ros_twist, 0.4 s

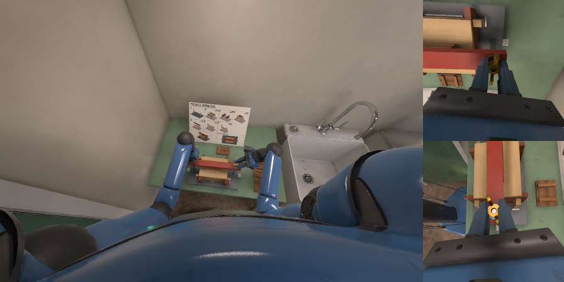R 392 -203 184, 9 65 -75, 99 -13 0, 20. L 461 58 177, 0 0 -100, 40 92 0, 21. Base. Camera 99 -10 943, 53 -7 -85, -14 -99 0

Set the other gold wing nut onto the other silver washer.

right_twist: {linear: {x: -0.001, y: 0.001, z: 0.000}, angular: {x: 0.00, y: 0.00, z: -0.69}}
right_gripper: {position: 0.000}
left_twist: {linear: {x: -0.001, y: -0.002, z: 0.000}, angular: {x: 0.01, y: 0.00, z: -2.07}}
left_gripper: {position: 0.000}
cmd_vel: {linear: {x: 0.000, y: 0.000}, angular: {z: 0.000}}
